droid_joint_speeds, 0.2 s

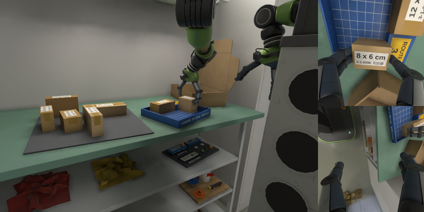R joints 2 -49 138 -1 -109 -2, 174 -225 179, 34 0 -94, 94 0 34, 126, tips 0 -75 146, 12 74 147, -12 74 147. L joints -51 25 53 -40 -66 -100, 471 -163 72, 0 0 -100, 96 26 0, 79, tips 0 48 145, 12 -47 147, -12 -47 147. Torso joints 840. Base. Camera -221 439 277, 82 -51 -27, -52 -85 4

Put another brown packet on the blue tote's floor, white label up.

[0.00, 0.00, 0.00, 0.00, 0.00, 0.00, 0.00, 0.000, 0.000, 0.000, 0.000, 0.000, 0.000, 0.000, 0.000, 0.000, 0.00, -0.07, 0.25, 0.05, -0.14, -0.13, 0.32, 0.000, 0.015, 0.000, 0.000, -0.017, 0.001, 0.000, -0.017, 0.001, 0.000, 0.000, 0.000, 0.00]
